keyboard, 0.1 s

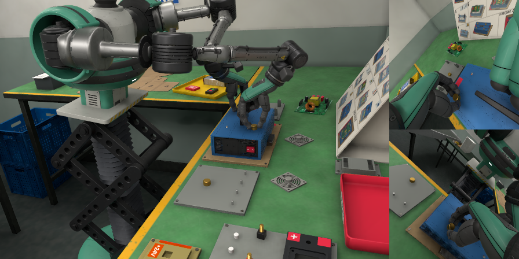R 140 402 908, 0 100 0, -97 0 23, 15, tips 16 31 124, 24 60 125, 7 62 126, -10 42 56, -22 42 51. L 111 404 1064, 1 100 1, -75 1 -67, 13, tips 14 -32 124, 25 -59 126, 6 -61 126, -10 -42 56, -22 -42 51. Base. Camera 492, -3 41 91, 100 8 0

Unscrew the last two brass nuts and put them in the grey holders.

R> e8 z6 thumb 0 -3 0 index 0 4 0 middle 0 3 0 ring 0 -1 1 L> e8 z7 thumb 0 3 0 index 0 -4 0 middle 0 -3 0 ring 0 1 1
